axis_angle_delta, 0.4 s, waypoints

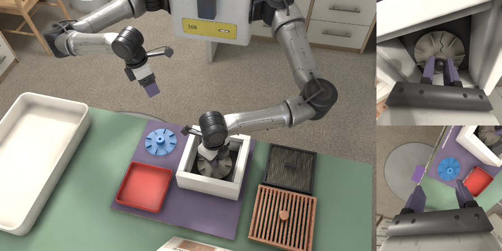R 423 -111 229, 2 22 -97, 76 64 16, 66. L 550 134 71, 0 0 -100, -91 42 0, 23. Base. Camera 1107 296 1062, -54 -23 -81, -29 95 -8

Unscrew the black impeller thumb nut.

right position: 0.0 0.0 0.0
left position: 0.0 0.0 -0.1; rotation: -0.01 0.01 1.00 47.0; gripper: 0.0
base: 0.0 0.0 0.0
